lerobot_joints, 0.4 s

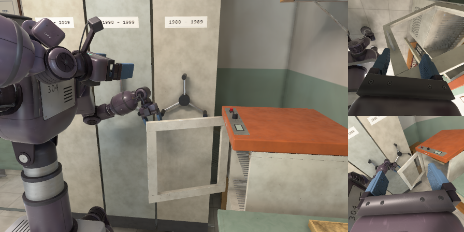R joints -30 120 45 143 -83 -14 27, 404 -132 1329, 43 90 -7, 88 -43 -21, 94. L joints -9 40 21 127 -129 97 92, 395 457 961, 35 -8 -93, 93 -10 35, 70. Torso joints 271. Camera 632 -762 1389, -10 95 -30, 99 10 0
{"right_j1.pos": -30.3, "right_j2.pos": 120.1, "right_j3.pos": 44.7, "right_j4.pos": 143.4, "right_j5.pos": -82.9, "right_j6.pos": -14.4, "right_j7.pos": 26.6, "right_grip.pos": 100, "left_j1.pos": -9.4, "left_j2.pos": 40.2, "left_j3.pos": 21.4, "left_j4.pos": 127.3, "left_j5.pos": -128.7, "left_j6.pos": 96.9, "left_j7.pos": 92.3, "left_grip.pos": 74, "t1.pos": 270.8}

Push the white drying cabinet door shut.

{"right_j1.pos": -30.3, "right_j2.pos": 120.1, "right_j3.pos": 44.7, "right_j4.pos": 143.4, "right_j5.pos": -82.9, "right_j6.pos": -14.4, "right_j7.pos": 26.6, "right_grip.pos": 100, "left_j1.pos": -5.4, "left_j2.pos": 38.9, "left_j3.pos": 15.1, "left_j4.pos": 130.0, "left_j5.pos": -132.6, "left_j6.pos": 98.9, "left_j7.pos": 97.6, "left_grip.pos": 74, "t1.pos": 270.7}
